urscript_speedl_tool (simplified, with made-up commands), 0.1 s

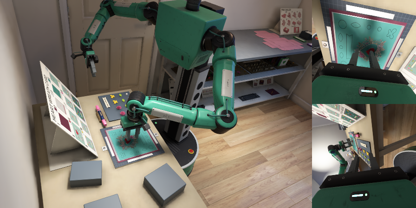R -269 721 1145, 39 44 -81, -18 90 40, 31. L -3 778 723, 0 100 0, -91 0 -42, 32. Base. Camera 1666, 9 62 78, 99 -14 0

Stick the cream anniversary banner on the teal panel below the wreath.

right: speedl(in_tool([0.000, 0.000, 0.000, 0.00, 0.00, 0.00]), a=5)
right: rq_move(183)
left: speedl(in_tool([0.008, 0.001, 0.020, 0.00, 0.00, 0.00]), a=5)
left: rq_move(181)
set_base([0.000, 0.000, 0.00])
